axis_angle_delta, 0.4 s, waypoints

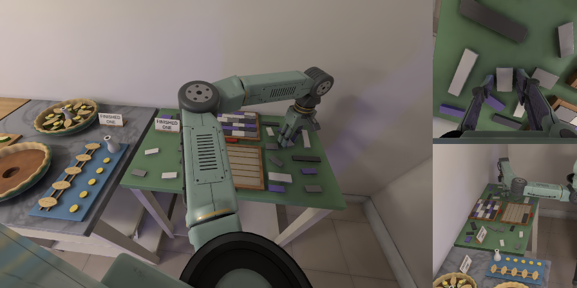R 774 -72 821, 0 0 -100, -65 76 0, 45. Base. Head 22 48. Camera 229 29 1313, 62 25 -74, 37 -93 0

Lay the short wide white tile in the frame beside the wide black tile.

position: 0.0 0.0 0.0; gripper: 2.5
base: 0.0 0.0 0.0
